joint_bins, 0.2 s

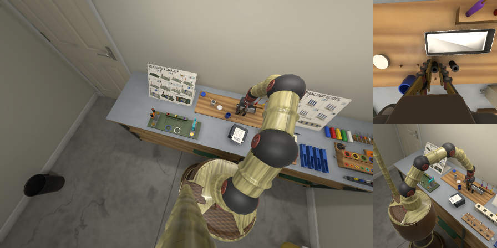R joints 6 44 33 70 1 33 -9, 675 -68 47, 0 1 -100, 4 -100 -1, 17. Torso joints 409. Base. Camera 37 209 1016, 37 12 -92, 31 -95 0

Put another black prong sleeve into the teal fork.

127 114 127 137 128 134 129 18 128 128 128 128
